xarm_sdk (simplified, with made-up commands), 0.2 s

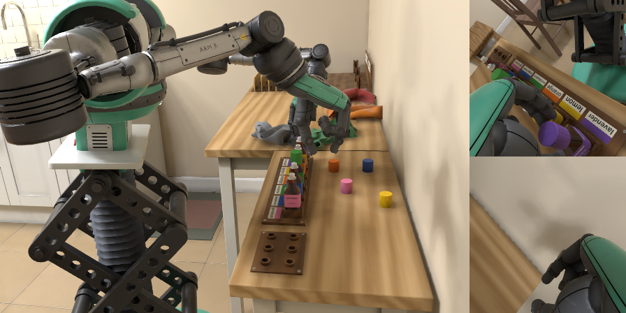R 404 -330 253, 0 1 -100, 100 0 0, 11, tips 15 29 124, 15 65 126, 6 44 74, -10 40 66, -21 39 60. L 490 203 110, 0 0 -100, 64 77 0, 37, tips 14 -20 124, 24 -73 125, 6 -72 125, -10 -41 62, -22 -39 56. Camera 199 -1050 524, 7 93 -35, 99 -10 -7
right.set_servo_cartesian([403.8, -329.6, 253.1, 180.0, -0.3, 89.8])
right.set_gripper_position(95)
right.move_thumb(15.3, 28.8, 124.3)
right.move_index(15.3, 65.5, 125.7)
right.move_middle(6.2, 43.6, 74.0)
right.move_ring(-10.1, 40.2, 65.9)
right.move_little(-21.2, 38.8, 59.6)
left.set_servo_cartesian([489.7, 202.6, 110.2, 180.0, -0.3, 139.9])
left.set_gripper_position(329)
left.move_thumb(14.4, -20.4, 124.4)
left.move_index(23.9, -72.7, 125.4)
left.move_middle(6.2, -72.5, 124.9)
left.move_ring(-9.9, -40.7, 62.2)
left.move_little(-21.8, -39.0, 55.8)

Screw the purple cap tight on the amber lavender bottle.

right.set_gripper_position(90)
right.move_thumb(15.2, 28.9, 124.3)
right.move_index(14.7, 65.2, 124.9)
right.move_middle(6.1, 43.7, 74.1)
right.move_ring(-10.1, 40.2, 66.1)
right.move_little(-20.8, 38.8, 59.6)
left.set_servo_cartesian([489.0, 203.7, 111.9, 180.0, -0.3, 148.4])
left.set_gripper_position(333)
left.move_thumb(14.6, -19.4, 124.4)
left.move_index(23.9, -72.5, 125.3)
left.move_middle(6.2, -72.6, 124.8)
left.move_ring(-10.0, -40.6, 63.5)
left.move_little(-20.9, -39.0, 57.8)
